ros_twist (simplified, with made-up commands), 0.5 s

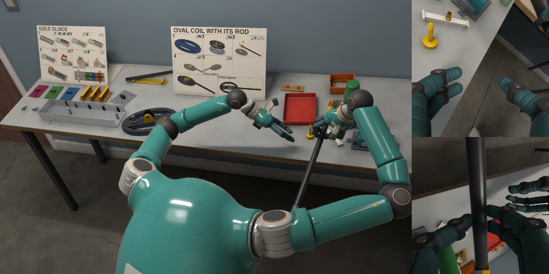R 556 -187 167, 12 51 -85, -18 86 48, 12, tips 0 -16 144, 12 13 146, -12 13 146. L 560 -60 107, 17 -73 -66, -71 -56 43, 47, tips 0 33 145, 12 -31 147, -12 -31 146. Base. Camera -461 -550 1234, 55 47 -69, 52 -84 -16

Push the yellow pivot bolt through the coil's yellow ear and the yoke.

right_twist: {linear: {x: 0.025, y: 0.007, z: 0.020}, angular: {x: -0.16, y: -0.18, z: 0.67}}
right_gripper: {position: 0.000}
right_thumb: {thumb_x: 0.000, thumb_y: 0.000, thumb_z: 0.000}
right_index: {index_x: 0.000, index_y: 0.000, index_z: 0.000}
right_middle: {middle_x: 0.000, middle_y: 0.000, middle_z: 0.000}
left_twist: {linear: {x: 0.090, y: 0.019, z: -0.061}, angular: {x: -0.07, y: -0.63, z: 0.19}}
left_gripper: {position: 0.046}
left_thumb: {thumb_x: 0.000, thumb_y: 0.000, thumb_z: 0.000}
left_index: {index_x: 0.000, index_y: 0.000, index_z: 0.000}
left_middle: {middle_x: 0.000, middle_y: 0.000, middle_z: 0.000}
cmd_vel: {linear: {x: 0.000, y: 0.000}, angular: {z: 0.000}}
